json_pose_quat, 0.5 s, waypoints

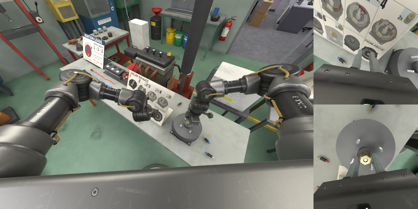R 427 -239 145, 0 0 -100, -99 11 0, 38. L 514 6 186, 60 -23 -76, -36 -93 0, 22. Base. Camera 123 -4 784, 59 -3 -81, -5 -100 0
{"right": {"position": [0.427, -0.239, 0.145], "rotation": [0.001, -0.668, 0.744, 0.001], "gripper": 0.038}, "left": {"position": [0.514, 0.006, 0.186], "rotation": [0.061, 0.923, -0.173, 0.338], "gripper": 0.022}, "base": [0.000, 0.000, 0.000]}

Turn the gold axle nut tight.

{"right": {"position": [0.428, -0.238, 0.145], "rotation": [0.002, -0.960, 0.280, -0.002]}, "left": {"position": [0.513, 0.006, 0.185], "rotation": [0.062, 0.924, -0.175, 0.335]}}
